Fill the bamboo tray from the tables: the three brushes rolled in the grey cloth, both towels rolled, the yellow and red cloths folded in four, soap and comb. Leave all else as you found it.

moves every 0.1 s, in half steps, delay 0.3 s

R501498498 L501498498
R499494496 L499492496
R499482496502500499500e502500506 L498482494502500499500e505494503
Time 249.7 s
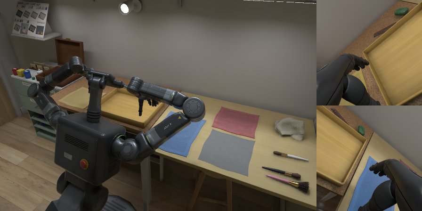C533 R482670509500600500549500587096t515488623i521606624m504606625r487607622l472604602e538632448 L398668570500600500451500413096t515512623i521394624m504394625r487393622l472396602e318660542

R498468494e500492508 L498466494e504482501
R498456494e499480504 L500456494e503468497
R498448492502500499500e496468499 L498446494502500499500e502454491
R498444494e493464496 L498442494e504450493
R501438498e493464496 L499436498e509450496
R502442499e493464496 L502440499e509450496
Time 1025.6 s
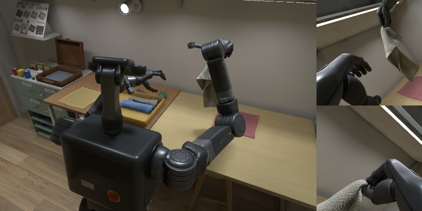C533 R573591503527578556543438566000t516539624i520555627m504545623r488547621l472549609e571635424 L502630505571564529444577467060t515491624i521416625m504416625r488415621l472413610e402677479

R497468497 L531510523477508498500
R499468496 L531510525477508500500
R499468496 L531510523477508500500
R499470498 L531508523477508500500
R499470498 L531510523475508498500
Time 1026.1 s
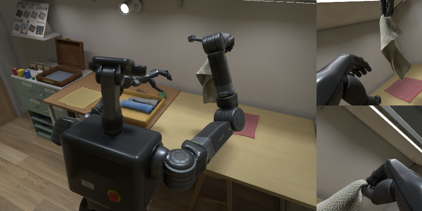C533 R573583503526578556543438566000t516539624i520555627m504545623r488547621l472549609e569628426 L511633511573568508442568456060t515491624i521416625m504416625r488415621l472413610e410674482

R499468498 L531510525475508498500
R497468497 L531512523477508498500
R497468497 L531510523477508500500
R497470497 L531510523477508500500
R499470498 L529508524479508499500
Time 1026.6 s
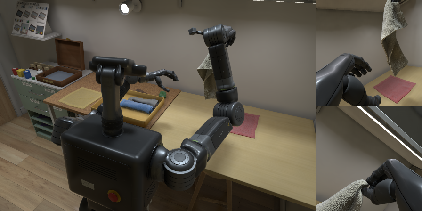C533 R573576503526578556543438566000t516539624i520555627m504545623r488547621l472549609e567622427 L519636516573567488438558447060t515491624i521416625m504416625r488415621l472413610e418671483

R499480498 L520506513485504500500
hold
hold
hold
hold
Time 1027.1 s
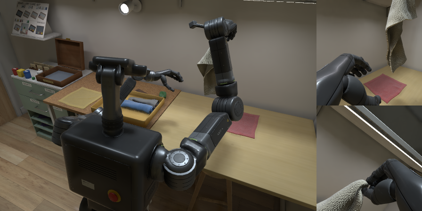C533 R573571503526578556543438566000t516539624i520555627m504545623r488547621l472549609e566617427 L525639520572564475435550442060t515491624i521416625m504416625r488415621l472413610e424669484

hold
L498498501
hold
L498496499
hold
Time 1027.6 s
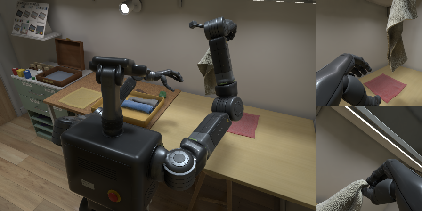C533 R573571503527578556543438566000t516539624i520555627m504545623r488547621l472549609e566618427 L525639520572565475435550442060t515491624i521416625m504416625r488415621l472413610e424669484

hold
L498498499
hold
hold
hold
hold
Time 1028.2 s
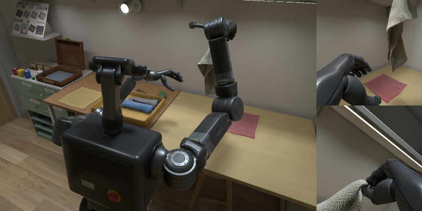C533 R573571503527578556543438566000t516539624i520555627m504545623r488547621l472549609e566618427 L525638520572565475435550442060t515491624i521416625m504416625r488415621l472413610e424668484

hold
hold
hold
hold
hold
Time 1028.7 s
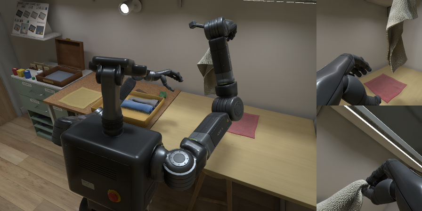C533 R573571503527578556543438566000t516539624i520555627m504545623r488547621l472549609e566618427 L525639521572565475435550442060t515491624i521416625m504416625r488415621l472413610e424669484

hold
hold
hold
hold
hold
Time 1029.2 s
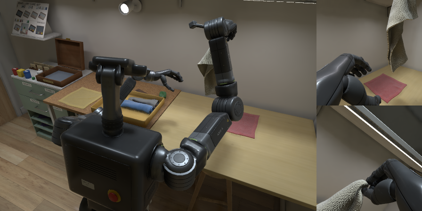C533 R573571503527578556543438566000t516539624i520555627m504545623r488547621l472549609e566618427 L525639520572565475435550442060t515491624i521416625m504416625r488415621l472413610e424669484

hold
L511498495493500498500t500494500i500505500m500506500r500505500l500505500
L525500493484498496500m500510500l500510500
L535500493481496497500i500505500m500505500r500505500
L535500491481494497500t500496500i500505500m500505500r500505500l500503499
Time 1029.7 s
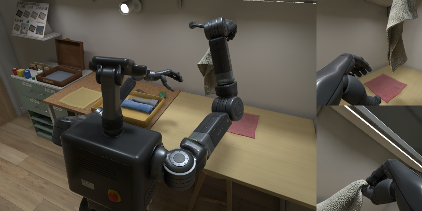C533 R573571503527578556543438566000t516539624i520555627m504545623r488547621l472549609e566618427 L525639520572564474436549441059t515490624i521417625m504417625r488416621l473415610e424669484

L533500491483494496500t500496500i500505500r500505500l500501500e516494500
L533502491483496496500e507488504
L531502494481496497500i500501500e502482508
L531502492481496497500t500493499i500504499m500503499e504482507
L531500492481494497500t500499500i500501500m500501500e513490503
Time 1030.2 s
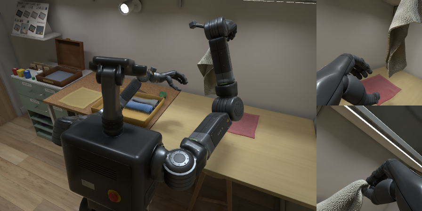C533 R573571503526578556543438566000t516539624i520555627m504545623r488547621l472549609e566618427 L534639518575558468439541432043t516483624i521424625m504425625r488424622l472422609e429668483

Re505496495 L533500491481494497500t500494500i500504500m500502500e522496496
L533502491481496497500t499502501i500499501m500499501
L533500491483496496500m500499500
L533502491483496496500
L533500491481494497500
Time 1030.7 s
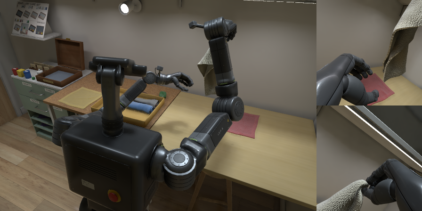C533 R573571503527578556543438566000t516539624i520555627m504545623r488547621l472549609e566617427 L542640517578550462443530424036t516478624i521428625m504427625r488425622l472423610e432665484

L531500492481494497500
L531500492483496496500
L525504492489496497500
L522506488
L517508487
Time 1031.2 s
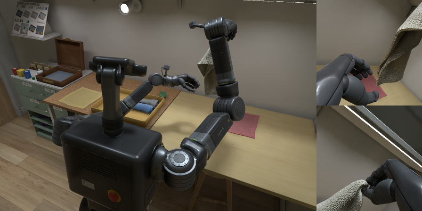C533 R573571503527578556543438566000t516539624i520555627m504545623r488547621l472549609e567617426 L551640515580541457446519418039t515480625i521426626m504426625r488425622l472423610e439665482

L517506487
L517506487
L518508489
hold
L503500495
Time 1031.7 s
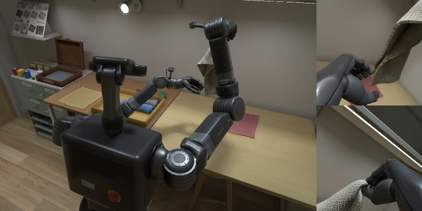C533 R573571503526578556543438566000t516539624i520555627m504545623r488547621l472549609e567617426 L556642512581539457448516416039t515480625i521426626m504426625r488425622l472423610e443666480

hold
hold
hold
hold
hold
hold
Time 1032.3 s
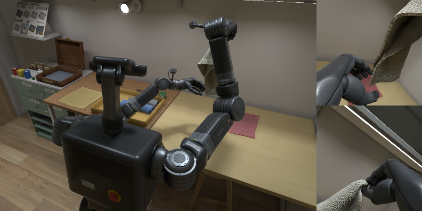C533 R573571503526578556543438566000t516539624i520555627m504545623r488547621l472549609e567617426 L559643511581539457448517416039t515480625i521426626m504426625r488425622l472423610e445666479

hold
L503500495
L511502493
L514504490
L514502490
L513502488
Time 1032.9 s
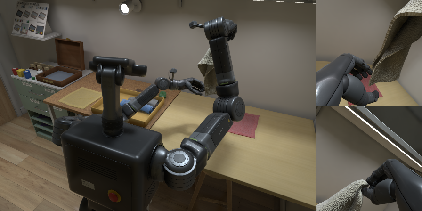C533 R573571503526578556543438566000t516539624i520555627m504545623r488547621l472549609e567617426 L559643511581539457448517416039t515480625i521426626m504426625r488425622l472423610e445666479

L513504488
L512504491e506494500
L513504493e503490503
hold
hold
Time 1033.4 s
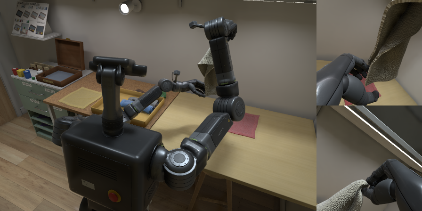C533 R573571503526578556543438566000t516539624i520555627m504545623r488547621l472549609e567617426 L564645508581539457448517416039t515480625i521426626m504426625r488425622l472423610e448666477

L497498497
hold
hold
hold
hold
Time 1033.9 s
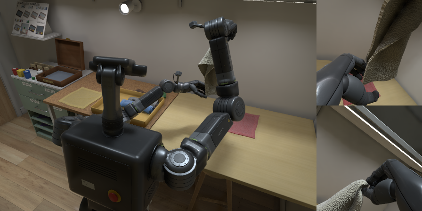C533 R573571503526578556543438566000t516539624i520555627m504545623r488547621l472549609e567617426 L565646508581539457448517416039t515480625i521426626m504426625r488425622l472423610e448665478

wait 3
L498496501t500496500i500504500m500502501r500503500l500501500
L501496502t500494500i500507500m500505501r500505500l500504500
L501496502m500505500
L501496502t500495500i500507500m500506500r500505500l500503500
L501496502t500495500i500507500m500506500r500505500l500504500
L501496502t500495500i500507500m500506500r500505500l500504500
L501496502t500495500i500507500m500506500r500505500l500504500
L499496502t500495500i500507500m500506500r500505500l500505500e500488506
